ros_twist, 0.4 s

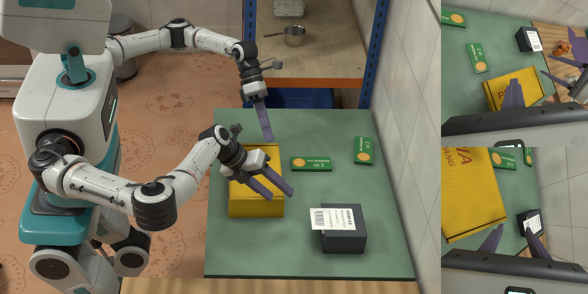R 591 -127 966, 66 3 -76, 70 -38 60, 62. L 574 76 992, 27 -57 -77, -20 -82 53, 0. Base. Camera 466 -1223 2083, -2 76 -66, 100 1 -1

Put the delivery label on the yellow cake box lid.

right_twist: {linear: {x: 0.017, y: -0.011, z: -0.002}, angular: {x: -0.08, y: -0.04, z: 0.07}}
right_gripper: {position: 0.062}
left_twist: {linear: {x: 0.000, y: 0.000, z: 0.000}, angular: {x: 0.00, y: 0.00, z: 0.00}}
left_gripper: {position: 0.000}
cmd_vel: {linear: {x: 0.000, y: 0.000}, angular: {z: 0.000}}
